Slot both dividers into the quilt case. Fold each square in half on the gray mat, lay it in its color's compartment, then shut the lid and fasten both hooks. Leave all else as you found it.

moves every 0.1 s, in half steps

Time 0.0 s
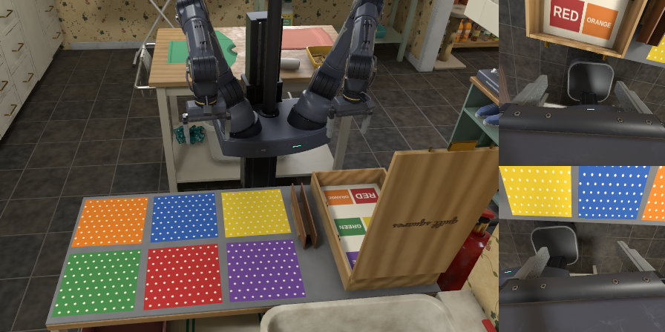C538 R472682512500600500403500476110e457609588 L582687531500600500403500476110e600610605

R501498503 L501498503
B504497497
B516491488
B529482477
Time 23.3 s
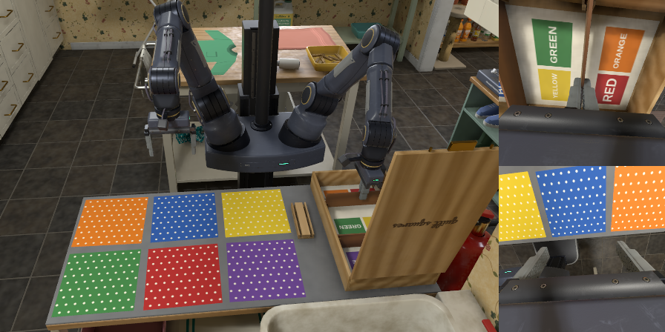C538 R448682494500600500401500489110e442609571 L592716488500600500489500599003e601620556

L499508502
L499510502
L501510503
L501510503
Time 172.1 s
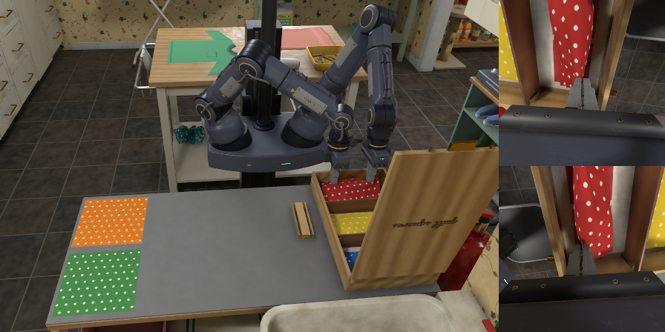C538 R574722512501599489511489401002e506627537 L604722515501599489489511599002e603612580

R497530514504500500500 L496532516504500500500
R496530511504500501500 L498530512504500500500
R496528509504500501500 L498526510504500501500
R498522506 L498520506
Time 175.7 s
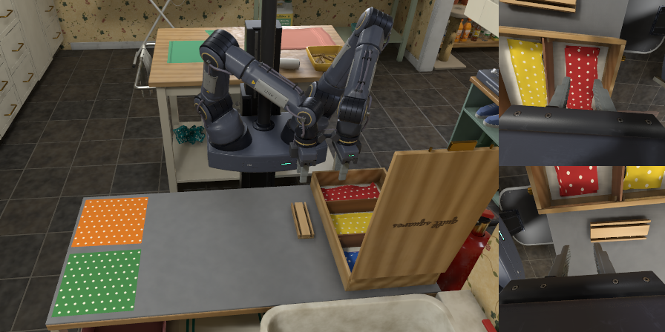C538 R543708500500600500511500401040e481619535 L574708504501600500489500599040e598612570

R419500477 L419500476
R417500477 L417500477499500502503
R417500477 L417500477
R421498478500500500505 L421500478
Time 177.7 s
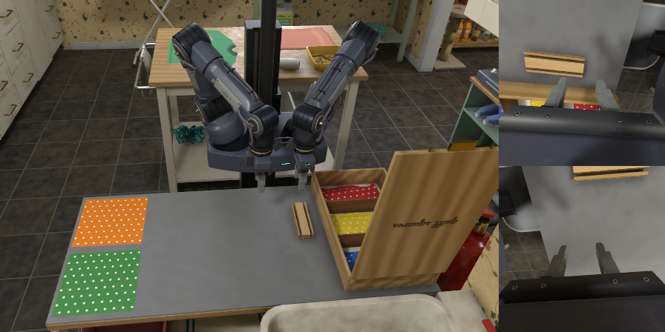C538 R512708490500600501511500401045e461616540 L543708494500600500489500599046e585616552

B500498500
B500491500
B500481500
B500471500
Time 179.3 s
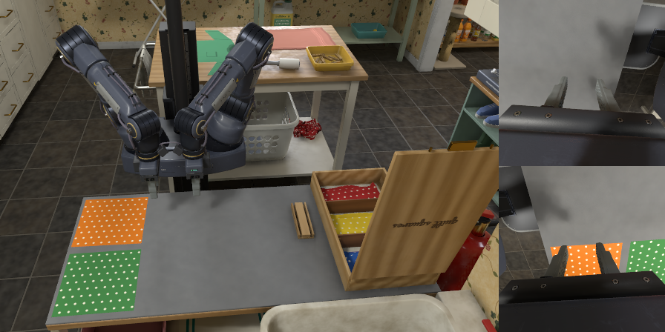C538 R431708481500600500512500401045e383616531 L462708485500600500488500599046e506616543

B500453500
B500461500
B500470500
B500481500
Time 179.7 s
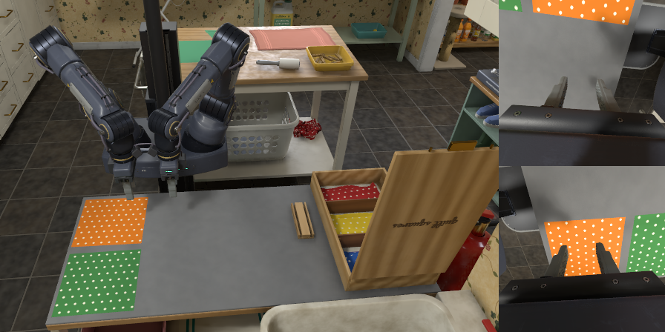C538 R417708480501600500512500401045e366616529 L447708483500600500488500599046e489616541

B500490500
hold
hold
hold
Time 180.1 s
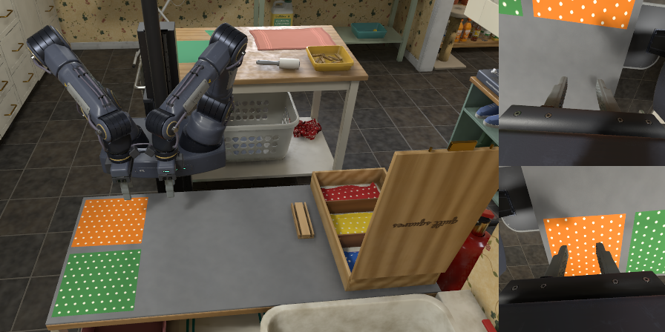C538 R415708480500600500512500401045e363616529 L446708483500600500488500599046e487616541

hold
R489502500 L489502500
R479506498 L479506498
R465514497 L465512495
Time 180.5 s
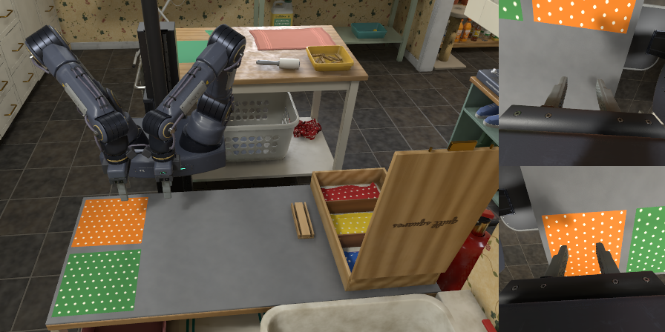C538 R412709479500600500512500401045e362616529 L443709483500600500488500599046e486617540

R455518496500502500500 L453518493500502500500
R445520492 L445522492
R439522492 L442522491
R437522491500502500500 L437522491498502499500
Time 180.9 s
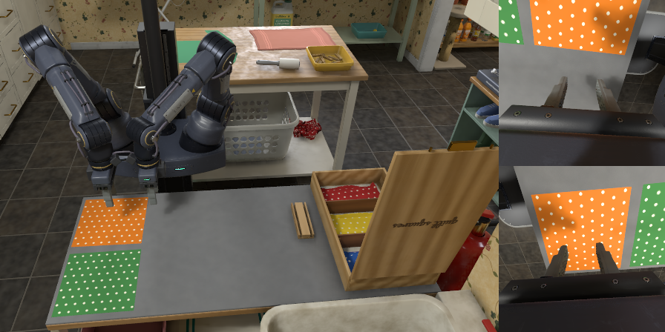C538 R400714477500600500511500401045e358616530 L431714480500600500489500599046e479620534

R438524494 L437522491
R439524492 L440524490499502502500
R441526492500502500500 L443528491499502502500
R451534494 L450536491
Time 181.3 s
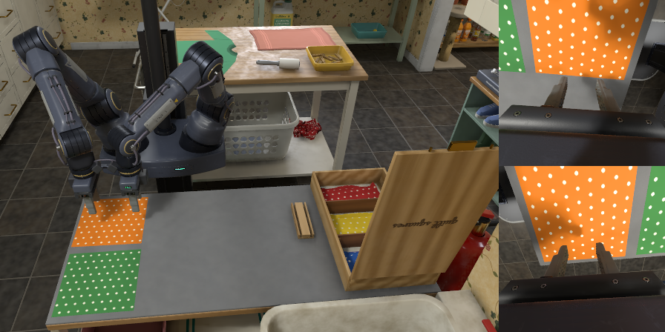C538 R387720475501600500509500400045e353617531 L418720478500600500491500600046e470625527

R461544496 L462544494
R477552498 L479550498
R491552501 L491552501
R501542503 L499542502
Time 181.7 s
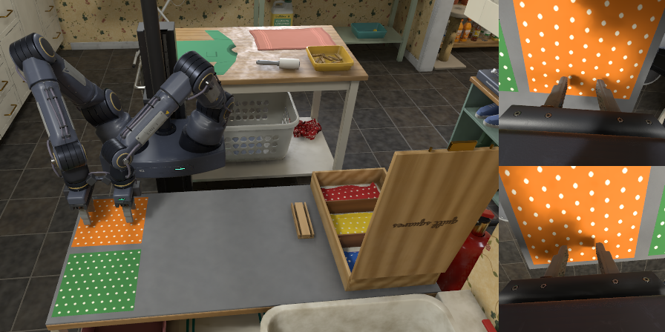C538 R383731474501600500509500400045e352620526 L414730477500600500491500600046e464630522

R501528503 L504528501500500500500
R501512503 L504512501
L501504503
hold
hold
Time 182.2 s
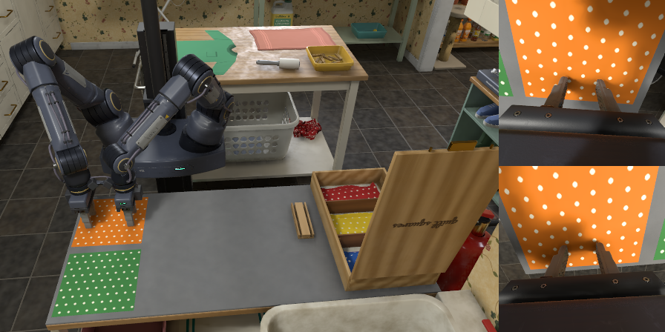C538 R383733474500600500509500400045e352622524 L414733477500600500491500600046e463631521

hold
R502500501 L501500503
R502502501 L501504503
R501504503 L502506501
R501504503 L502506501
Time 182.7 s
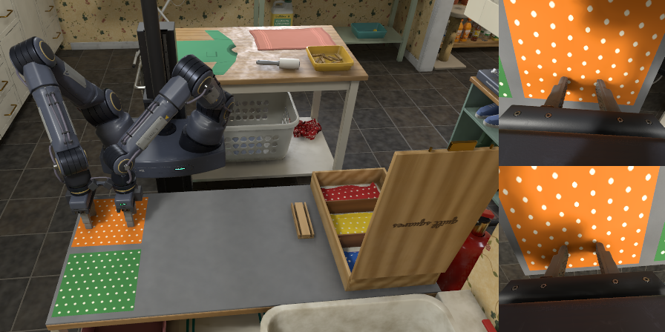C538 R383734474501600500509500400045e352622523 L414734477500600500491500600046e463632521

R501504503 L502506501
R499506502499500502496 L502506501500500500495
hold
R501504503500500500500
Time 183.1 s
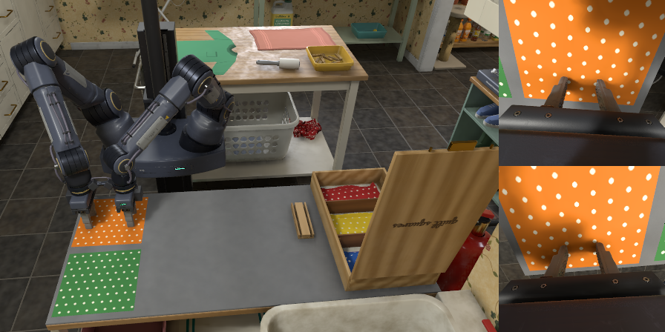C538 R383734475500600500509500400042e353622523 L414734477500600500491500600045e463632520

L502504501
hold
hold
R500502500500500500495 L501504503500500500495
hold
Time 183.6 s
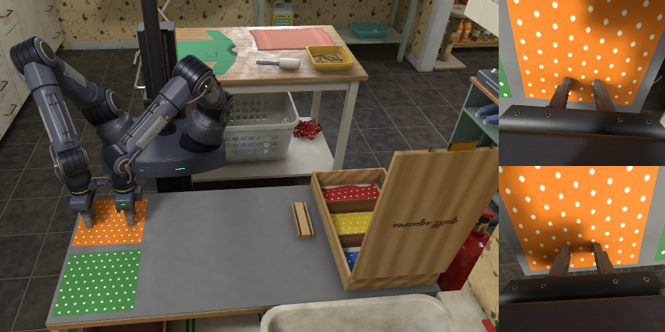C538 R383734474500600500509500400037e353622523 L414734477500600500491500600037e463632520

R501502503500500500495 L501504503500500500495
hold
R501504503500500500496 L501504503500500500495
hold
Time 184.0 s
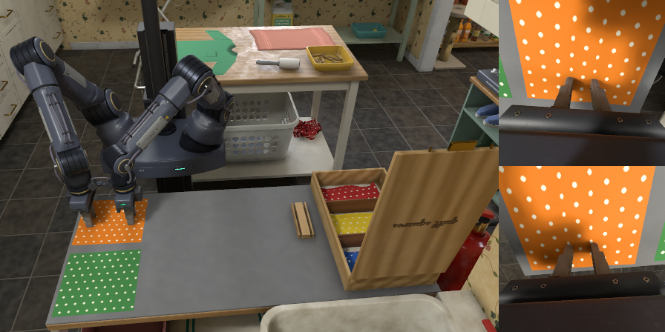C538 R383734474500600500509500400029e353622523 L414734477500600500491500600028e463632520

R501504503500500500494 L501504503500500500496
R501502503
R499502502500500500496 L501504503500500500494
R499504502
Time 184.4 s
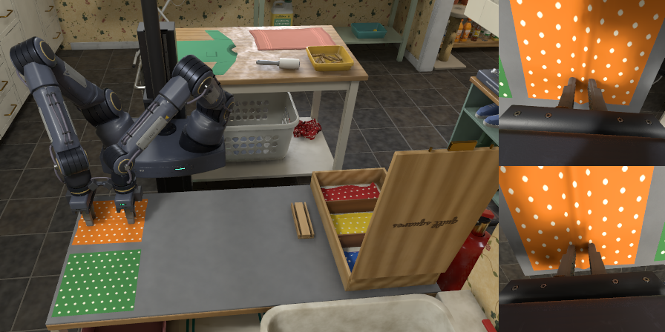C538 R383734474500600500509500400020e353622523 L414734477500600500491500600020e463632520

R501504503500500500495 L501504503500500500496
hold
R499502502500500500492 L502506501500500500492
R499504502500500500492 L502504501500500500492
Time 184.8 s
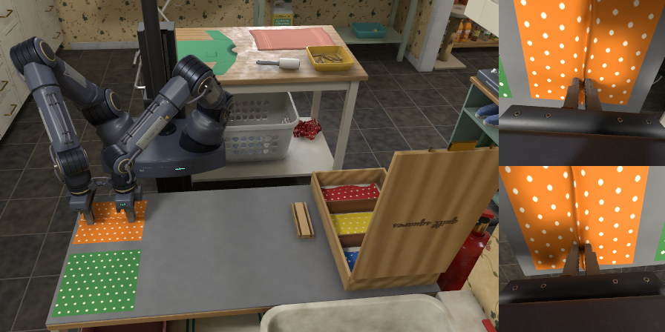C538 R383734474500600500509500400006e353622523 L414734477500600500491500600006e463632520

R501504503500500500495 L503504503500500500495
hold
hold
R499502502
L501506503
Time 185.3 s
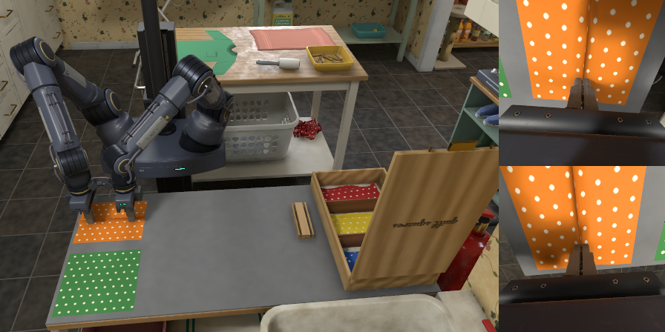C538 R383734474500600500509500400002e353622523 L414734477500600500491500600002e463632520

hold
R499504502
L504504501
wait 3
R499498502 L502498501
R500490500 L502490501
R502474501 L503476499
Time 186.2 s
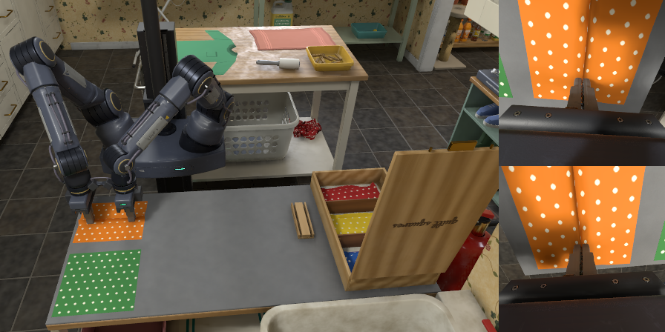C538 R383734474500600500509500400002e352622524 L414734477500600500491500600002e463632521

R503462499 L503464499
R502458494 L502458494
R502458488 L502458488
R503456482497498501500 L504458484498500499500
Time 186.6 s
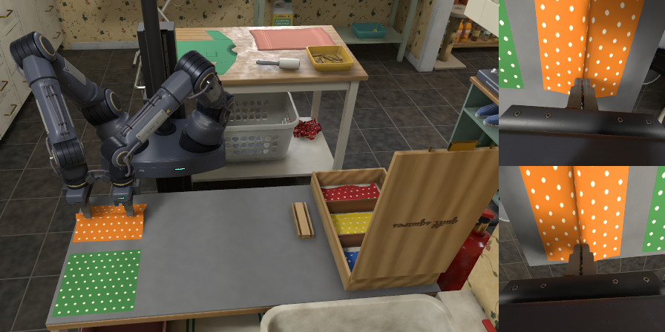C538 R383726473500600500509500400002e352620527 L414726476500600500491500600002e465629523

R504458478 L505460482496500499500
R505460476496500500500 L502460477
R505464476496500499500 L504464474496498499500
R504466472496498499500 L504466472496498500500
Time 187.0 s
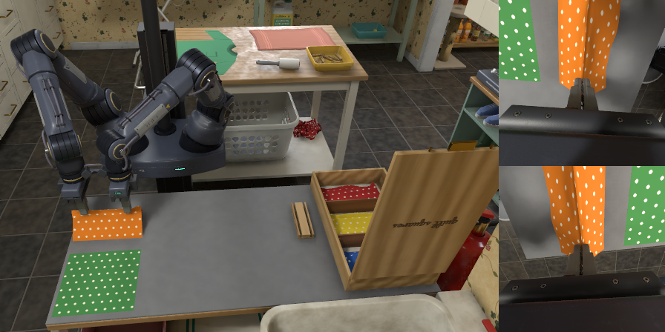C538 R384717467500600497510497400002e352619529 L415717470501600498490502599002e465628524

R504470467496498500500 L505470470496500500500
R506476462496498500500 L505474464494500500500
R507484460494498500500 L506484462494498498500
R505490459494500500500 L507490460494498500500
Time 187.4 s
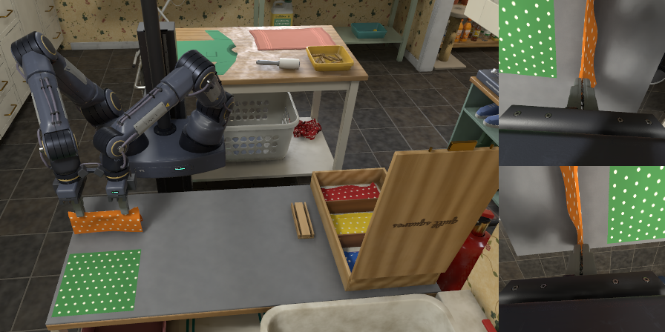C538 R385712459501600495511495401002e353620526 L416712463501600494490506599002e464629522

R506496462494500500500 L505496464
R504498472 L506500472496500500500
R502500484 L505500482
R500498494498500499500
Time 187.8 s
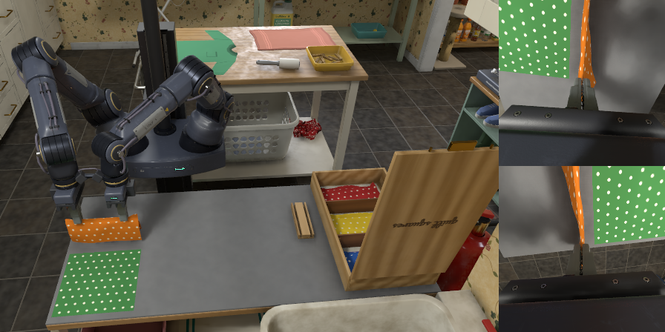C538 R386712453501600492511492401002e354622523 L416712456501600492489508599002e463632520

L501498498498498499500
R502498501
L501498503
hold
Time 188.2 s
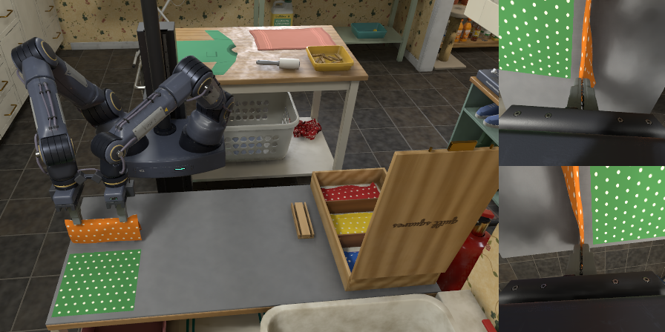C538 R386712452501600492511492401002e354622522 L416712456501600491488509599002e463632520

hold
hold
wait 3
R500504504 L500504504
R501508509 L501508509
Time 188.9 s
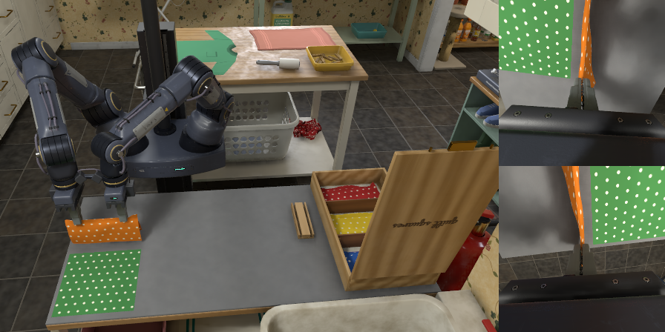C538 R386712452501600492511492401002e354622522 L416712456501600491488509599002e463632520

R499508519497500501500 L500510517498500499500
R498504527494500500500 L498506527496500500500
R497502535494500500500 L497504535494500500500
R496504537494500500500 L498502538494500500500
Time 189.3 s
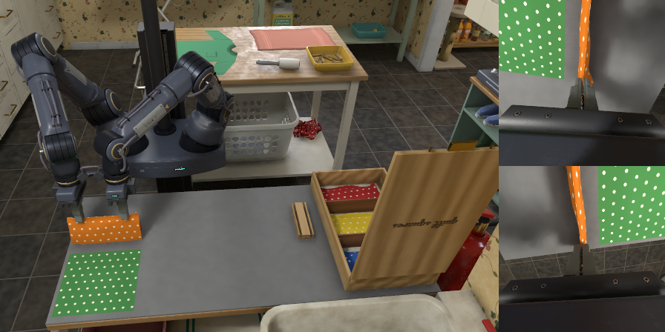C538 R385714457501599489511488401002e353620527 L416714461501599488488512599002e464629523

R496504537494500500500 L498504538494500500500
R496504537494500500500 L498504538494500500500
R498506538494500500500 L496506537494500500500
R498510538492500499500 L497508535492500499500
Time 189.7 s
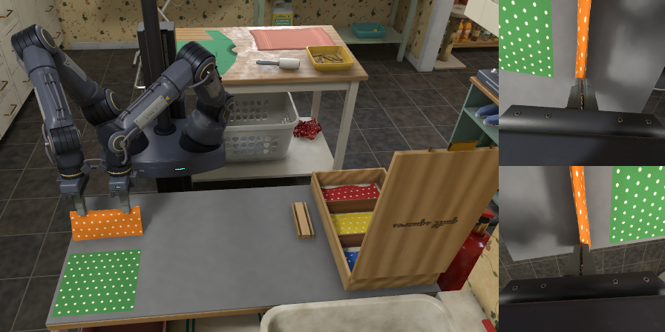C538 R384715465502599484511484402002e351616533 L415715468502599484488516598002e465624528

R497510535492500499500 L497510535493500497500
R497512535494500500500 L499512536493500497500
R497514535494498500500 L497514535492500499500
R498514533492500499500 L498516533493500502500
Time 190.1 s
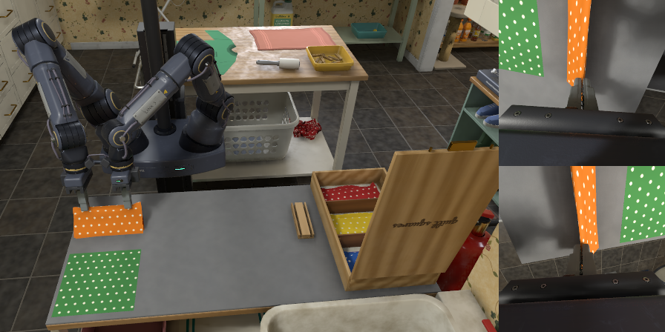C538 R383718472502598479511479403002e350614539 L414718475503598478489522597002e463621533

R499518532492500499500 L499518532494500500500
R499520530492500499500 L499520530492500499500
R497524529492500499500 L497522529490500498500
R496524526490500498500 L498526527490500498500
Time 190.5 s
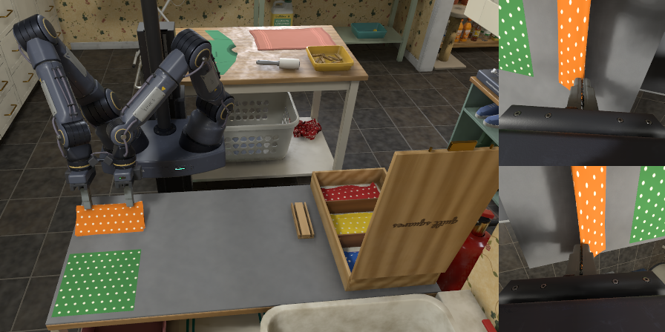C538 R383723478503596473511473404002e350613542 L414723481503596473489528595002e461619536

R498528523489500500500 L499528525492500499500
R499528519489500500500 L499530519492500499500
R501530515492500499500 L501530515490500498500
R500528511492500499500 L500528511490500498500
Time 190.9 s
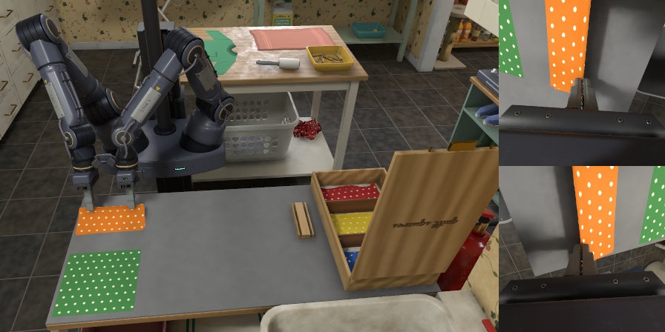C538 R382729482504594466511466407002e352612541 L413729485504594466489534593002e455619539

R499522508494500500500 L502520507494500500500
R500514506496500500500 L502514505496500500500
L500506504
R501500503
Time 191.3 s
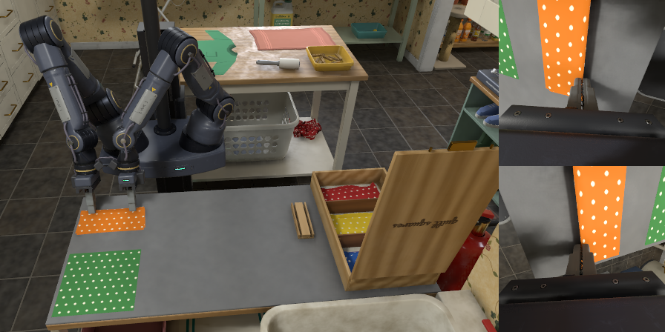C538 R382733483504593463511463408002e355612539 L413733486504593463489537592002e451619540

R502498501498500499500
hold
hold
R501498503
R501498503500500500511 L502498501500500500511
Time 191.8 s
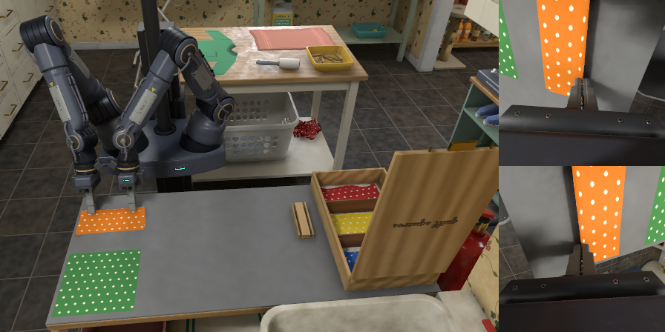C538 R382732482505593463510463408002e355612539 L413733486504593463489537592002e451619540

R501496496 L501498496
R504494491500500500524 L504496491498500499524
R502494488 L504494489
R502494490 L502492490
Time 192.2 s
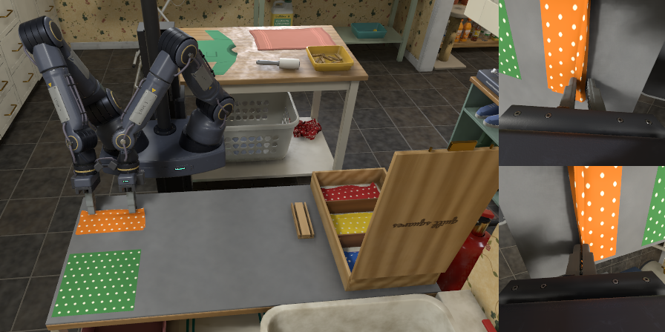C538 R382732481505593463510463408002e354613539 L413732484505593463489538592024e451619539

L500494494
R503496499
hold
hold
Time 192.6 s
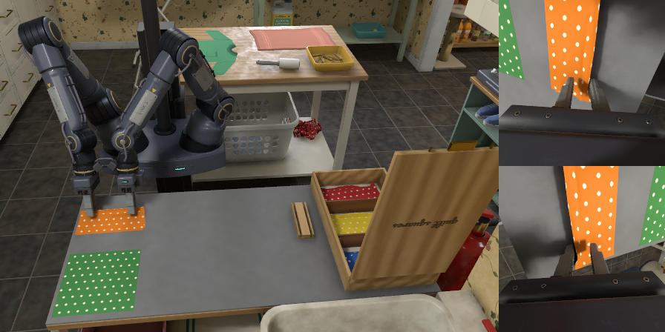C538 R382731480505593463510463408026e354613539 L413732483505593463489538592026e452619539

hold
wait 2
R500496504502500501500 L500496504504500501500
R500494506506500502500 L502494507506500502500
R499490508507500503500 L501490509508500501500
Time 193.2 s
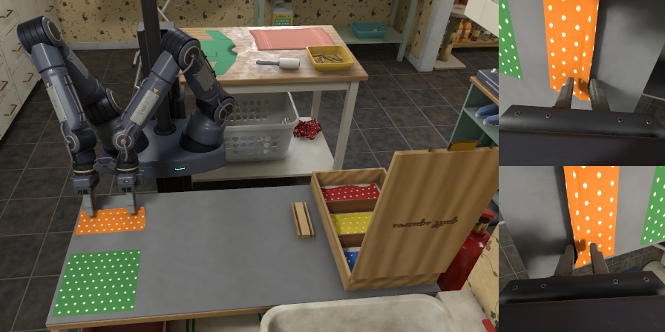C538 R382731480504593465511464407026e353613539 L413731484504593465489536593026e453619538

R500488511512500502500 L500488511513500501500
R499486513515500501500 L499486513515500501500
R501484513515500501500 L499486513514500503500
R501488513513500501500 L500488511512500502500
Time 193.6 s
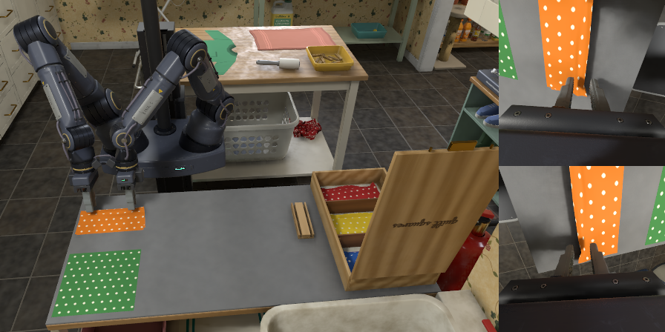C538 R382728483503597475511475404026e350613541 L413728486503597475489526596026e458620536

R501492509508500501500 L501490509508500501500
hold
hold
R501498503
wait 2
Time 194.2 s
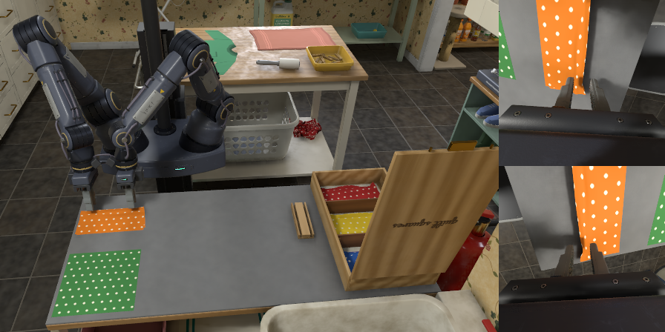C538 R382727483502597477511477403026e350613541 L413728487503597477489523597026e460620535

R502502501498500499500 L502502501497500501500
R503504499496500499500 L503504499496500500500
R503510497492500499500 L503508497492500499500
R504512495487500499500 L504512495488500498500
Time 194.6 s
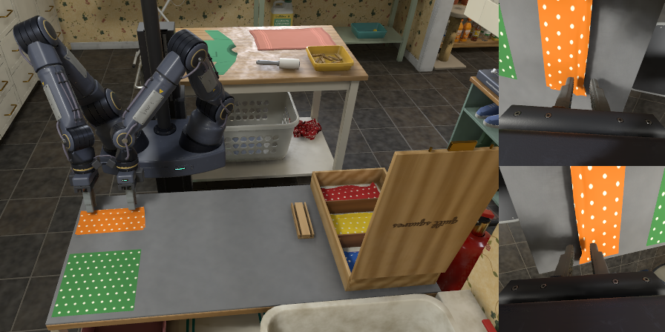C538 R382729482503596473511473404026e350613540 L413729486503596473489527596026e459620536

R505514498489500500500 L504514495490500498500
R504512500494500500500 L503512499494500500500
R503510499 L503510499
R500506500 L500506500
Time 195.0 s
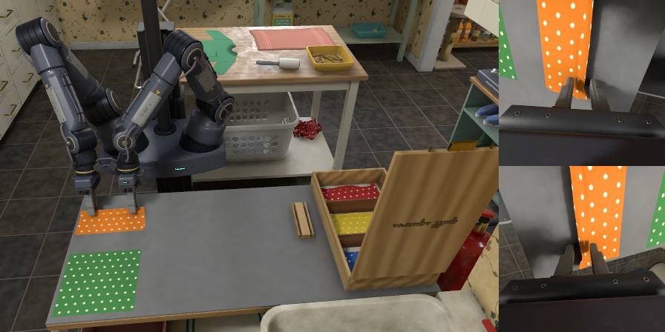C538 R383732482504595469511469405026e353613538 L414732485504595469489531594026e455620536

R500502500
R501500503 L501500503
hold
hold
R501498498500500500494 L503500499500500500494
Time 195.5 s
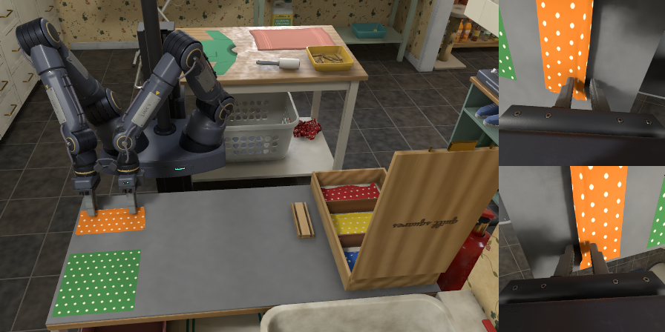C538 R383732482504595469511469405026e353614538 L413732485504595469489531594026e455620536

R501498496500500500488 L501500496500500500488
R502500494 L502500494
R501500496500500500474 L502498494500500500474
R503500497 L503500497
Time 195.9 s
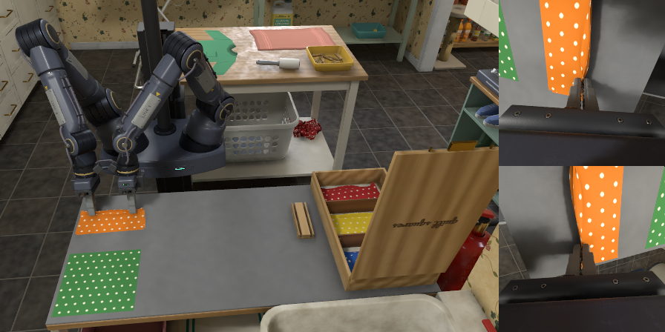C538 R383732480504595470511469405002e353614537 L414732484504595469489531594003e455621535

R503500499
R502502501 L502502501
L501502503
R500502504
